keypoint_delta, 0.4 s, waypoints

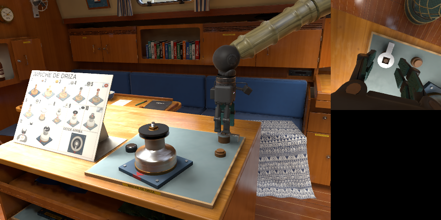R 192 358 878, 0 100 0, -43 0 -90, 60. Base. Camera 435, -2 32 95, 100 5 0

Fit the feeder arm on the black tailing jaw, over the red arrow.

R501522500 B500500500
